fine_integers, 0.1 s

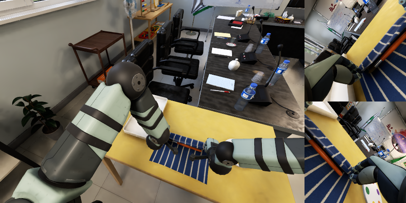R 498 -107 40, 18 0 -98, 98 1 18, 0, tips 13 35 104, 17 48 106, 3 47 105, -11 46 102. L 497 102 41, 18 1 -98, -98 -1 -18, 0, tips 12 -33 104, 17 -46 106, 3 -46 105, -11 -45 102. Base. Camera 131 29 663, 65 26 -71, 37 -93 0
49788,-10673,3964,21205,21360,1865,0,1254,3451,10427,1716,4754,10619,305,4665,10459,-1101,4586,10240,49696,10204,4123,-21328,21168,-1817,0,1177,-3344,10358,1694,-4569,10562,292,-4552,10490,-1053,-4540,10243,0,0,0

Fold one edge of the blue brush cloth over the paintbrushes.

49455,-10664,4085,21030,21560,1876,2332,1254,2051,10427,1771,5806,10545,305,5765,10559,-1095,5495,10240,49378,10143,4253,-21186,21410,-1652,2297,1277,-2044,10458,1794,-5769,10462,392,-5752,10490,-1046,-5611,10240,2,0,0
